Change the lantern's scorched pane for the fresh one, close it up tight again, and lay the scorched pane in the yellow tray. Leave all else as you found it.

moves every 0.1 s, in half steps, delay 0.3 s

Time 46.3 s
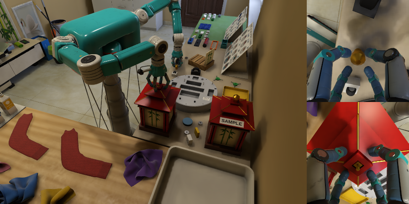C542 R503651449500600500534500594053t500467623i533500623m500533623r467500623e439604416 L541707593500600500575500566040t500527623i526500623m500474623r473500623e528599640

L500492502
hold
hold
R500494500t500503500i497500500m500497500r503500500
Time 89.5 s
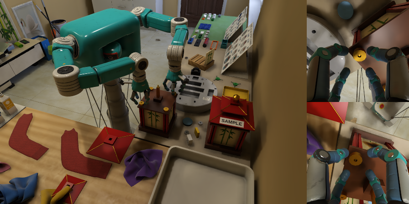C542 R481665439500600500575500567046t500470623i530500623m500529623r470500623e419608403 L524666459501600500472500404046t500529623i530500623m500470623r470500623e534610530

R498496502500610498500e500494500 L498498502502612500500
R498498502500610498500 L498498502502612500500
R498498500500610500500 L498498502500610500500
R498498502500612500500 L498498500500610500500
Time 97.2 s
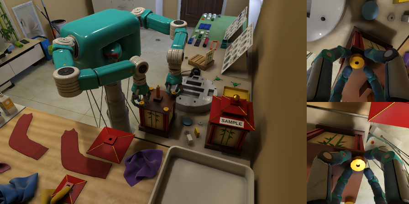C542 R481668438500600500453500588036t500476623i525500623m500525623r476500623e419609403 L523669457500600500569499427035t500524623i524500623m500476623r476500623e533614529

R498496502500618498500 L498498502500618498500
R498498502500616498500 L498498500500618498500
R498498500502616500500e500494500 L498496500500616500500
R500496500502616500500 L498496502502616500500
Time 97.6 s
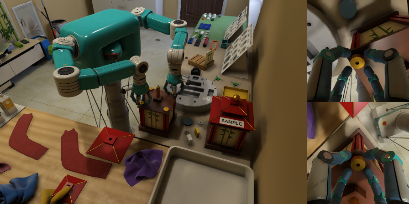C542 R481668438500600499537501593036t500476623i525500623m500525623r475500623e419609403 L524669457500600500489500401035t500524623i525500623m500476623r475500623e533613529

R500496502500616498500 L498498502502616500500
R498498502500616498500 L498498502500616500500
R498498502500616500500 L498496502500616500500
R498496502500616500500 L500496502500616500500
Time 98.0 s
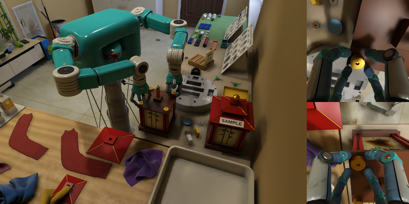C542 R481668438500600500595500531036t500476623i525500623m500525623r475500623e419608403 L523669457500600500416500445035t500524623i525500623m500476623r475500623e533613529

R500496502500616498500e500494502 L500498502502616500500
R498498500500618498500 L500498502502616500500
R498498502500616500500 L498498502500616500500
R498498502502616500500 L498498502500616500500
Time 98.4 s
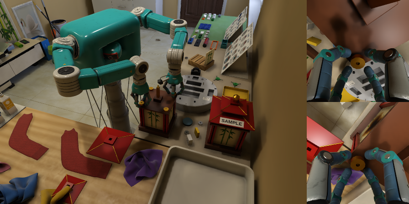C542 R481668438500600500585500447036t500476623i525500623m500525623r475500623e419609403 L523669457500600500404500528035t500524623i525500623m500476623r475500623e533613529

R500496502500616498500e500494500 L500496502500608498500
R500498500500618498500 L498496500500570498500
R500496502500608500500
R498496500500568500500
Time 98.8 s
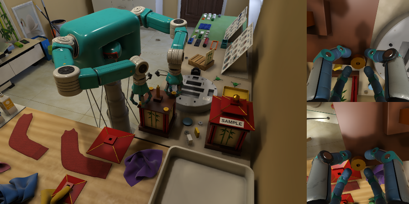C542 R481668438500600500514500401036t500476623i525500623m500525623r475500623e419608403 L523669457500600500460500592035t500524623i525500623m500476623r475500623e533612529

R498498500500524500500
R498498502 L498496502500500500500
hold
hold
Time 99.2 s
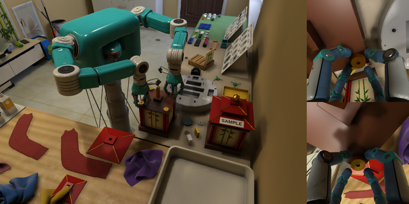C542 R482668438500600500445500417036t500476623i525500623m500525623r475500623e419608403 L523669457501600500490500599035t500524623i525500623m500476623r475500623e533612529

hold
R498496500500498500500t500505500i492500500m500495500r507500500 Lt500492500i495500500m500508500r507500500
R498496502500494500500i490500500r510500500 Lt500491500m500510500r510500500
R500496502500492498500t500505500i495500500m500495500r507500500 L500498502500496500500t500496500i495500500m500505500r507500500
R500498502500484500500t500505500i495500500m500494500r505500500 L500498502500494500500t500496500i495500500m500505500r505500500
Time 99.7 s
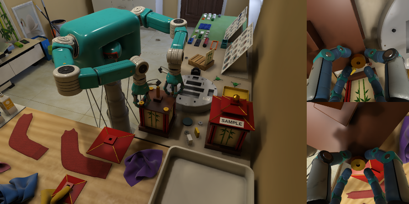C542 R481668438500600500444500417035t500476623i525500623m500524623r475500623e419608403 L523669457501600500490500599035t500524623i525500623m500476623r475500623e533612529

R498498500498448500500t500505500m500494500r501500500 L498498502500492500500t500501500i495500500m500501500r499500500
R498498500498408500500t500503498i493500497m500494497r506500497 L498496500500484500500t500499499i499500499m500502499r502500499
R498498502500388500500t500507496i486500493m500488493r514500493e498496498 L498496500500448500500t500494497i491500496m500510495r510500495
R498498502500384502500t500512493i480500489m500482489r520500489 L498498502498408500500t500488494i485500492m500517491r517500491
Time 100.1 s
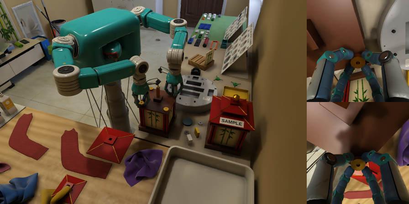C542 R482668438500600500454500411023t500482623i518500623m500519624r482500623e419608403 L524669457500600500487500599022t500518623i519500623m500482624r482500623e533612529

R498496502500384502500 L498496502498388500500r516500492
R498494502500384500500t500512494i480500489m500482490r520500489 L498496502498384500500i487500493r515500493
R498494500500384500500 L496496500500384500500
R498494500500384500500t500512493i480500488r521500488 L496496500498386502500
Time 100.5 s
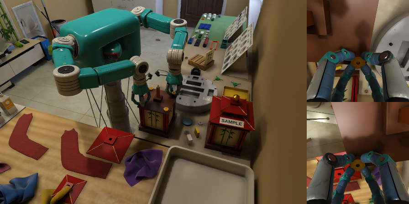C542 R481668438500600500535500406019t500484622i516500623m500516622r484500622e419608403 L524669457501600500442501581019t500517622i516500622m500484622r484500622e533612529

R498494500500384500500m500481489e500496500 L496496500498384500500m500514493
R498494500498384500500 L496496500498384500500t500489494i486500492m500517491r517500491
R498494500498384500500 L496496500498384500500t500487494i483500491m500519490r519500490
R500494500500384500500 L498496500498384500500t500486493i482500490m500521488r521500488
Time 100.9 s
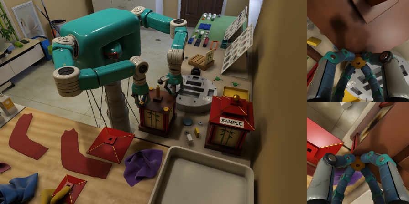C542 R481668438500600500594500466019t500484622i516500623m500516622r484500622e419609403 L524669457500600500400500508019t500516622i516500622m500484622r484500622e533612529

R500494500500384500500 L498496500498384500500e500508500
R500494500500384500500 L498496498498384500500
R500494502498386500500 L498496498498386500500
R500494502498384500500e502496500 L498496498498384500500e498500496
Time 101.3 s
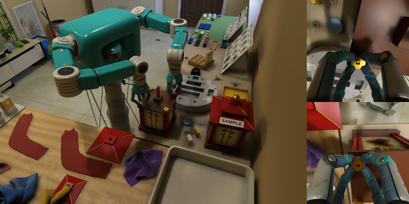C542 R481668438500600500587500549019t500484622i516500623m500516622r484500622e419609403 L524669457501600500430500429018t500516622i516500622m500485622r484500622e533612529

R500496502500384500500 L498496500498384500500
R500494500500384500500 L500496500498384500500
R500494502500384500500i479499487m500482490 L500496498498384500500
R500494502498384500500 L500496500498384500500
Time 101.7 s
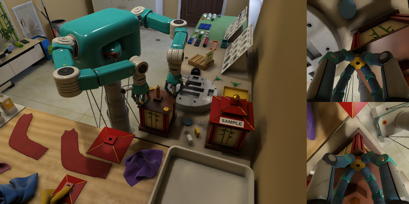C542 R481668438500600500519500598019t500484622i516500623m500516622r484500622e419609403 L523669457500600500509500400018t500516622i516500622m500484622r484500622e533613529

R500494502498384500500e500492500 L500496500498384500500
R500494502500382500500 L500496500500384500500
R500494502500384502500 L500496500500384500500
R500494502500384500500 L500496500500384500500
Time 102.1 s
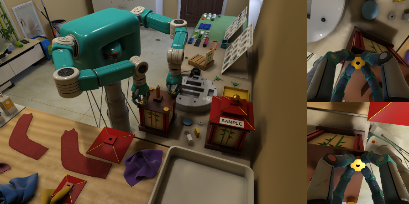C542 R481668438500600500438500578018t500484622i516500622m500516622r484500622e419610403 L523669457500600500581500441018t500516622i516500622m500485622r484500622e533613529

R500494502500384500500 L500496500498384500500
R500494502500392500500 L500496500498384500500
R500494502498432500500 L500496502500384500500e500510502
L500496502500392500500
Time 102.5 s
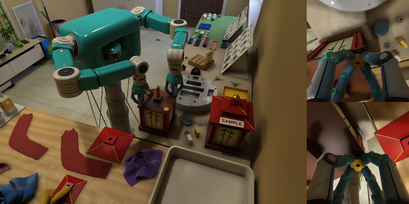C542 R481668438500600500400500502018t500484622i515500622m500516622r484500622e419610403 L523669457500600500597500525018t500516622i516500622m500485622r485500622e533613529

L498496502500432500500t500488494i485500492m501517491r517500491
Lt500490495i488500494m501514493r514500493
L498496502500496500500m501514493
Lm501514493
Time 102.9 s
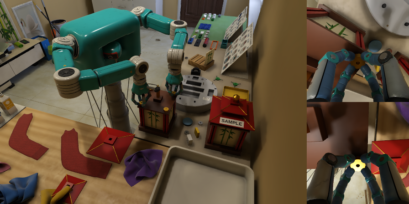C542 R482668438500600499407500462018t500485622i515500622m500516622r484500622e419610403 L524669457500600500550500586018t500516622i516500622m500485622r485500622e533614529

Rt500509495i484499491m500486493r516499491 Lt500492496i491500496m501511495r511500495
Rt500503499i494500498m500495498r506500498 L498496502500504500500t500497499i497500499m500504499r504500499
Rt500499500i501500500m500501500r499500500 L500496502500514500500t500501500i501500500m500499500r499500500
R498496502500504500500t500498500i502500500m500502500r498500500 L500496502500552500500t500502500i502500500m500498500r498500500
R498496502500514500500t500497500i503500500m500503500r497500500 L500498500500594500500t500503500i503500500m500497500r497500500
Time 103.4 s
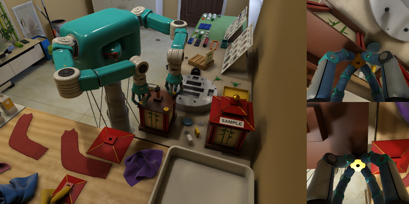C542 R482668438500600499407500462019t500484622i515500622m500516622r484500622e419610403 L523669457500600500546500589019t500516623i516500622m500484622r484500622e533614529

R498496502500552500500t500496500i504500500m500503500r496500500e500494500 L498498500500612498500t500504500i504500500m500496500r496500500
R498498500500594500500t500495501i506500500m500505500r494500500 L498496502500616498500t500506500i506500500m500493500r494500500
R498498500500612500500t500495501 L500496502500616500500t500504500
R498498502500616498500i504500500 L500496500502618500500i503500500m500496500
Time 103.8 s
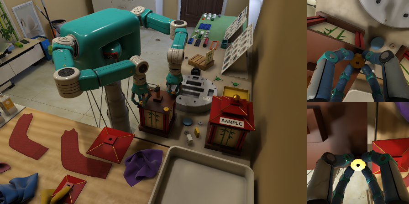C542 R482668438500600499406500467024t500482622i518500623m500519623r481500623e419610403 L524669457500600500576500565024t500519623i519500623m500482623r482500623e533614529

R498498502500616498500e500496500 L498498500502616500500t500501500
R498498500500616498500t500499500m500501500 L496496500500616500500r499500500
R498498500500616500500t500499500 L498496502500616500500
R498496502502616500500 L500496502500616500500
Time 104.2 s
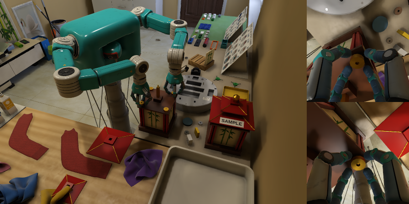C542 R482668438500600499409500542034t500477623i523500623m500523623r476500623e419610403 L524669457500600500599500484035t500524623i524500623m500476623r476500623e533613529

R498498502502616498500e498494500 L498498502500616500500
R498498500500618500500 L498498500500616498500
R498498502500616500500 L498498502500616498500
R498498502500616500500 L498500502502616500500
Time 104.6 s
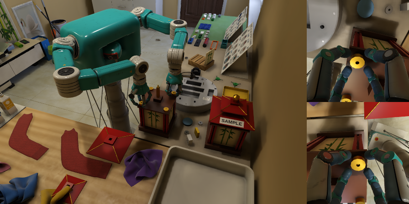C542 R481668438500600500473500596036t500475623i524500623m500524623r476500623e419610403 L524669457500600500551500414036t500525623i524500623m500475623r476500623e533613529

R500496500500616500500 L500496500500616500500
R498496502500616498500e500496500 L498496502500616500500
R498496502500616498500 L498496502500618500500
R498496502500616500500 L498496502502618500500
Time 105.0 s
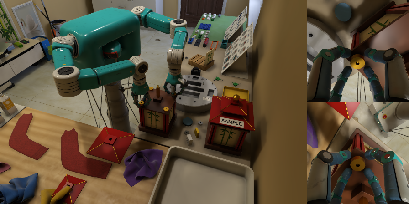C542 R481668438500600500557500582036t500475623i524500623m500524623r476500623e419609403 L523669457500600500467500405036t500525623i524500623m500475623r476500623e532612529

R498498502500616500500 L500496502500616500500
R498498502500618498500e500494500 L498498502500616500500
R500496502500618498500 L498498502500616500500
R500496502500618498500 L498496502500618498500
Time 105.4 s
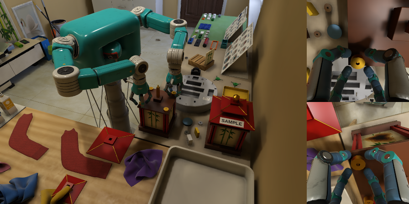C542 R481668438500600500599500510036t500475623i524500623m500524623r476500623e419609403 L523669457500600500407500464036t500525623i524500623m500475623r476500623e533612529

R498498502502616500500 L500496502500616498500
R498498502502614500500e500496500 L500496502502616500500
R500498502500616498500 L500498500502616500500
R500496500500616498500 L498498500500608500500
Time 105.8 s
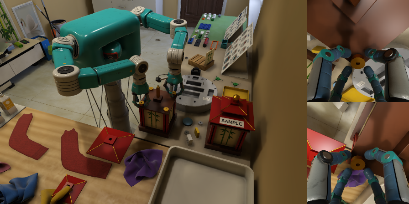C542 R481668438500600499571499429036t500475623i524500623m500524623r476500623e419608403 L523669457500600499413500549036t500525623i524500623m500475623r476500623e533612529

R498498502500616500500 L498498502500568500500
R498496500500610500500
R500496502500568500500e500496498
L498496502500500498500
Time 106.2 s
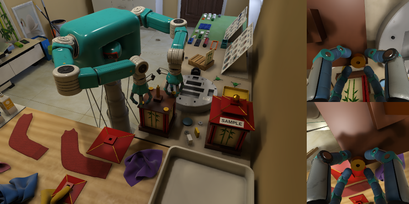C542 R482668438500600500493500400036t500475623i524500623m500524623r476500623e419608403 L524669457500600500479500598036t500525623i524500623m500475623r476500623e533612529

hold
R498498500500500500500 L498498500500500500500
L500498500
hold
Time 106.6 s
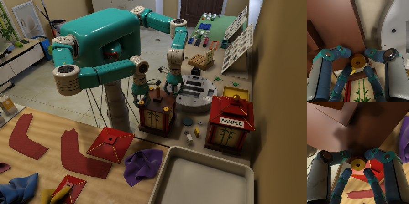C542 R482668438500600500444500417036t500475623i524500623m500524623r476500623e419607404 L523669457500600500490500599036t500525623i524500623m500475623r476500623e533612529

Rt500504500i496500500m500497500r503500500 L498496502t500496500i497500500m500504500r504500500
R498498502500498500500t500510500i495500500m500491500r510500500 Lt500490500i490500500m500505500r510500500
R498498502500494500500t500505500 Lt500495500m500505500r505500500
R498496502500492500500t500505500i495500500m500496500r505500500 L498496502500496500500t500495500i496500500m500505500r505500500
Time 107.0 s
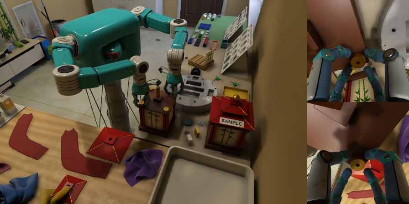C542 R482668438500600500443500417036t500475623i524500623m500524623r476500623e419607403 L524669457500600500490500599036t500525623i524500623m500475623r476500623e533612529

R498496502500484500500t500503500i495500500m500496500 L498498502500494500500t500500499i497500500m500505500r504500500
R500496502498446500500i495500500m500500499 L500498500500492500500t500499500i499500500m500501500r501500500
R500498502498406500500t500504498i494500497m500492497r508500497 L500498500500484500500t500494497i490500496m500508496r510500495
R498498502500388500500t500508495i490500494m500486493r515500493 L498496502500448500500t500487494i482500490m500516491r517500490
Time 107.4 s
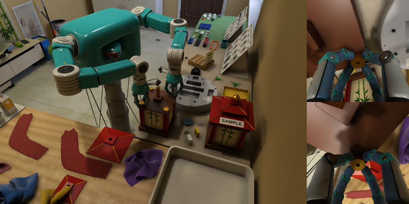C542 R481668438500600500446500416023t500482623i520500623m500518623r483500623e419607403 L523669457500600500489500599025t500518623i517500623m500480623r481500623e533612529

R498496500500386500500t500510494i486500492m500482491r519500491e498496498 L498496502498408500500t500489495i483500491m500514492r515500492
R498496500500384500500t500510494 L498496500498388500500m500513493
R498496502500384500500t500510495r517500491 L498496500498384500500
R498496502500384500500t500511494i485500492m500483491r518500490 L498494500500384500500m500512494
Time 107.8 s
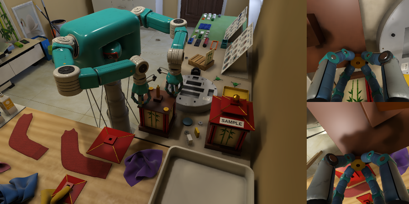C542 R481668438500600500502500400020t500484623i517500623m500517623r483500623e419608403 L524669457500600500469500595020t500517622i516500623m500484622r484500623e533612529

R500496502500384500500 L498494500500384500500
R500496502500384502500 L498496500498384500500
R500496502500384500500m500481490r519500489e504496498 L498496500498384500500t500490495i483500491m500513493r515500492e500506500
R500496500500384500500t500513493i483500490m500479488r521500487 L498496500498386500500t500488494i481500490m500516492r518500491
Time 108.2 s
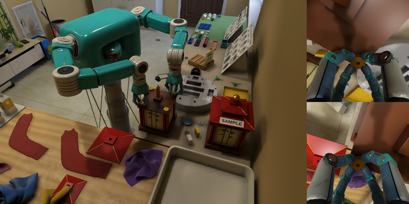C542 R481668438500600500578500437019t500484622i516500622m500516623r484500623e419608403 L524669457500600500408500539019t500516622i516500623m500484622r484500622e533612529

R498496500500384500500i482500490r522500487 L498494500498384500500t500487493i479500488m500518490r520500489
R500496502498384500500 L498494500498384500500t500486492i478500487r521500488
R500494502498384500500 L498496500500384500500
R498494502500384500500 L498496500500384500500t500487493m500519490
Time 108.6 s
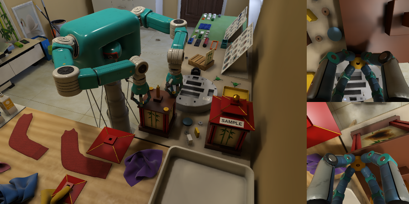C542 R481668438500600500598500519019t500484622i516500622m500516622r484500623e419608403 L524669457500600500410500456019t500516622i516500622m500484622r484500622e533613529

R500496502500384502500e502494500 L498494500498382500500
R500496502498384502500 L498494500498384500500
R498494502500384500500 L498494500498384500500
R498496500500384500500 L498494500500384500500
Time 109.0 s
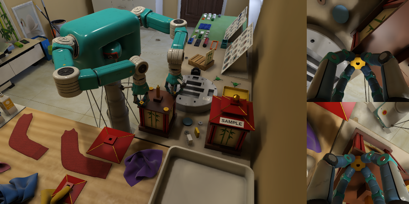C542 R481668438500600500549500587018t500484622i516500622m500516622r485500623e419610403 L524669457500600500476500403018t500515622i515500622m500484622r484500622e533612529

R500496502500382500500 L498494500500384500500
R498496502500384500500 L498496500498384500500
R498496500500386500500e500496500 L500496500498384500500
R498498502498386500500 L500496500500386500500
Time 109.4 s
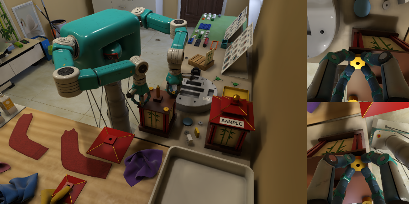C542 R482668438500600500465500594018t500484622i516500622m500516622r485500623e419609403 L524669457500600500559500419018t500516622i516500622m500484622r484500622e533613529

R498498502498384500500 L500496500500384500500
R498496500500384500500 L498496500498384500500e500508500
R500496500500392502500 L498496502498384500500
R500494502500432500500 L500498502500384500500
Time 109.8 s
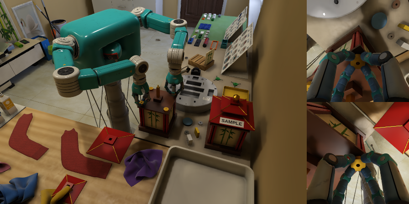C542 R482668438500600500406500534018t500484622i516500622m500516622r485500623e419609403 L524669457500600500600500492018t500516622i516500622m500484622r484500622e533612529

R498492502500476500500 L498498500500392500500
L498494500500432500500
L498490502498476500500m501518490
Lt500489494i481500489m501515492r517500491
